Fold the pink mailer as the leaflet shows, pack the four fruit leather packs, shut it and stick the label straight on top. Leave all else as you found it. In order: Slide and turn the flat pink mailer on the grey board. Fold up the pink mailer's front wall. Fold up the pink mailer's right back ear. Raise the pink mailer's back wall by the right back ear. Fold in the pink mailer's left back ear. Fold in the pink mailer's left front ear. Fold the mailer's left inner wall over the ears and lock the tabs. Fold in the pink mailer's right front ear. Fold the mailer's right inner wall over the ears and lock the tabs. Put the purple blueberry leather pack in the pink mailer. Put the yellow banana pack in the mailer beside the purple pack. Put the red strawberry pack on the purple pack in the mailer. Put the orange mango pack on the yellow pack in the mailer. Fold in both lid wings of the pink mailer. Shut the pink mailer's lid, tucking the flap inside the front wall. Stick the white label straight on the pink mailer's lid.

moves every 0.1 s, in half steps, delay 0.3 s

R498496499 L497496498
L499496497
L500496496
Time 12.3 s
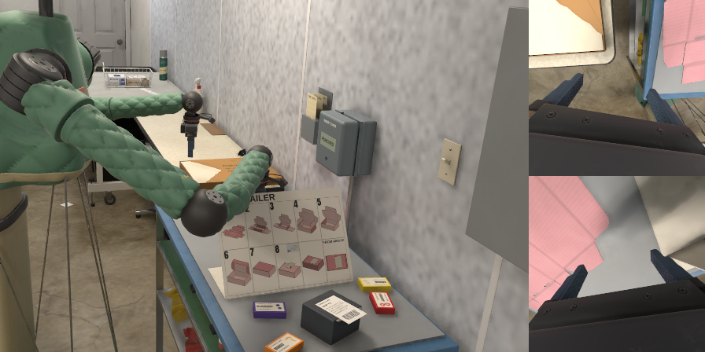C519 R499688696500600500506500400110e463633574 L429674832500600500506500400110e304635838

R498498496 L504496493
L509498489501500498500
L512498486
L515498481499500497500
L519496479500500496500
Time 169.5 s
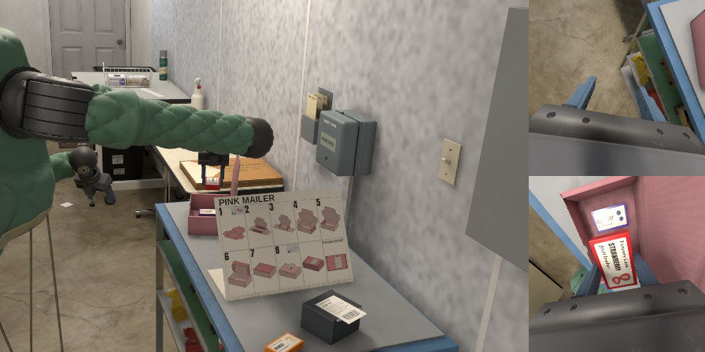C519 R457682750499600499600501507053e485600631 L365685716511582557598502479070e239673666

hold
hold
hold
hold
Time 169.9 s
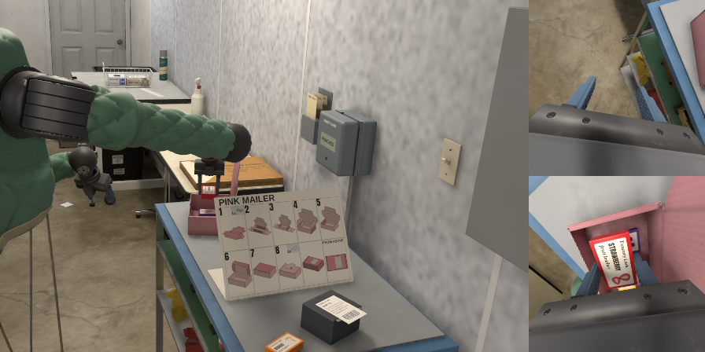C519 R454692760500600500600500507053e476604638 L365685717511582556598502479070e239673666

hold
R501498498
hold
hold
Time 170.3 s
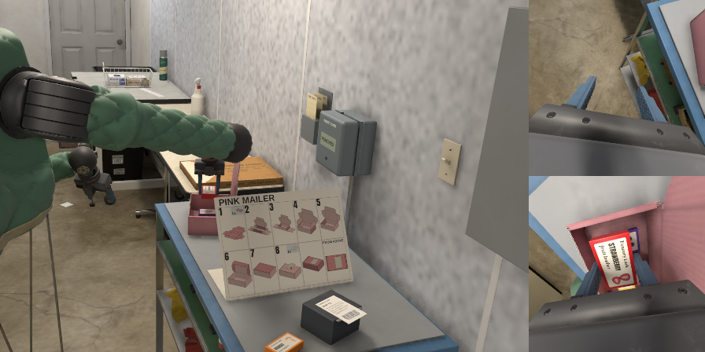C519 R454692760500600500600500507053e476604638 L365685716511582556598502479070e239673666

hold
R501540498e466522520
R501580498e451540526
R499578497
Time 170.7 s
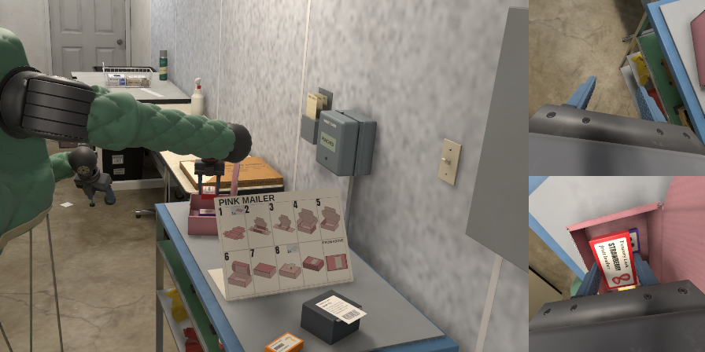C519 R454692760500600500600500507053e476604638 L365685716511582556598502479070e239673666

R501552498
R499526496
hold
hold
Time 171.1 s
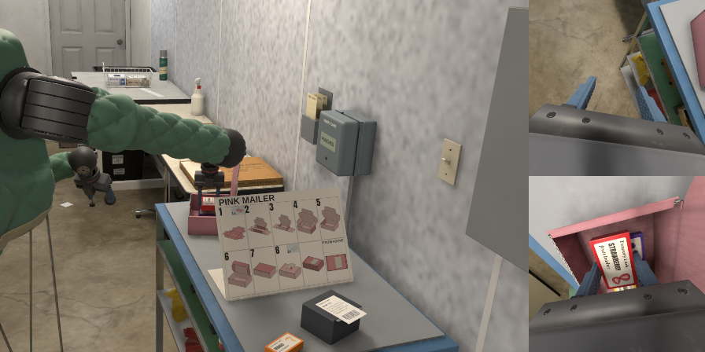C519 R454706760500600500600500507053e471611640 L365685716511582556598502479070e239673666

hold
hold
hold
R501496498500500500515
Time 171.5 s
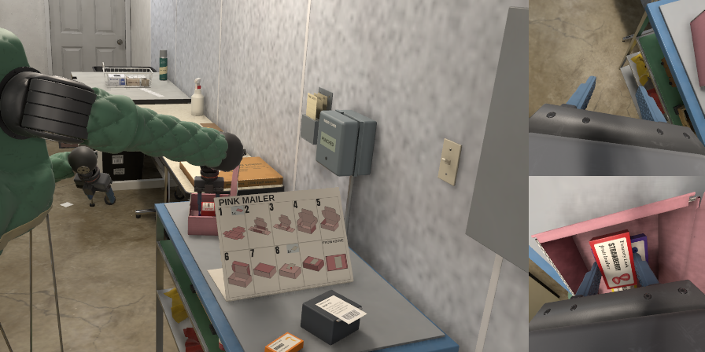C519 R454709759500600500600500507053e471612639 L365685716511582556598502479070e239673666

hold
hold
hold
hold
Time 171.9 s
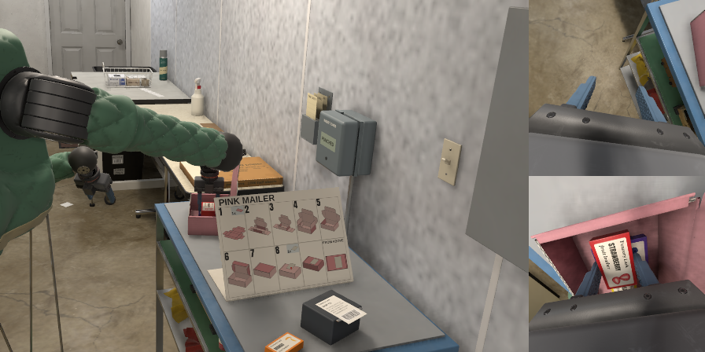C519 R454709760500600500600500507053e470612640 L365685716511582556598502479070e239673666

hold
R499472497
R499428497
R499410477500502500500
R492426441500506500500e552470464
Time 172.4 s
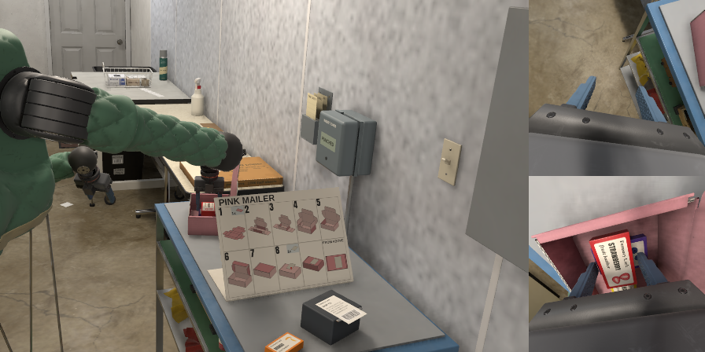C519 R454708760500600500600500507068e471611639 L365685716511582556598502479070e239673666

R491454411500510500500e562482445
R488472395499510502500e563492436
R486484388499510502500
R485486390499510502500
